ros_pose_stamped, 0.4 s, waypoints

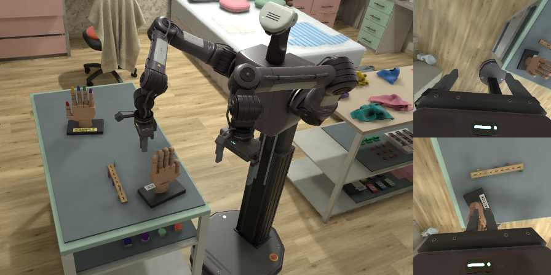R 529 -179 1082, 0 0 -100, -39 -92 0, 15. L 525 246 1266, 0 0 -100, 0 -100 0, 110. Base. Camera 1215 741 1978, -60 -54 -59, -71 69 10
right_pose: {position: {x: 0.5288, y: -0.1789, z: 1.0820}, orientation: {x: -0.980, y: 0.200, z: 0.000, w: 0.002}}
right_gripper: {position: 0.0150}
left_pose: {position: {x: 0.5250, y: 0.2464, z: 1.2665}, orientation: {x: 1.000, y: 0.000, z: 0.000, w: 0.001}}
left_gripper: {position: 0.1100}
base: {forward: 0.0000, left: 0.0000, turn_left: 0.000}

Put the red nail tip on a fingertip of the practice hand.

right_pose: {position: {x: 0.5635, y: -0.2630, z: 0.9978}, orientation: {x: -0.884, y: 0.468, z: 0.001, w: 0.001}}
right_gripper: {position: 0.0148}
left_pose: {position: {x: 0.5270, y: 0.2444, z: 1.2662}, orientation: {x: 1.000, y: 0.000, z: -0.001, w: 0.000}}
base: {forward: 0.0000, left: 0.0000, turn_left: 0.001}
